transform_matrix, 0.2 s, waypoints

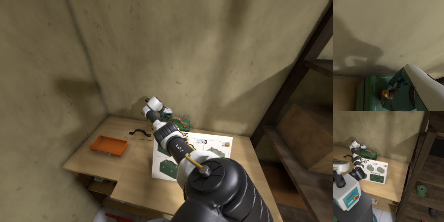R 475 -662 946, 0 0 -100, -16 -99 0, 8, tips 15 31 124, 15 63 126, 7 44 74, -10 40 66, -22 39 60. Base. Head -54 37. Camera 43 -77 1568, 46 -65 -60, -81 -58 0
matrix: 0.986 -0.164 0.002 0.475 -0.164 -0.986 0.004 -0.662 0.002 -0.004 -1.000 0.946; gripper: 0.008; thumb: 0.015 0.031 0.124; index: 0.015 0.063 0.126; middle: 0.007 0.044 0.074; ring: -0.010 0.040 0.066; little: -0.022 0.039 0.060
base: 0.000 0.000 0.000
head: -0.951 0.641

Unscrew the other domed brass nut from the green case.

matrix: 0.986 -0.164 0.002 0.474 -0.164 -0.986 0.003 -0.663 0.001 -0.004 -1.000 0.946; gripper: 0.006; index: 0.015 0.061 0.125; middle: 0.007 0.044 0.073; little: -0.021 0.039 0.059
head: -0.945 0.641
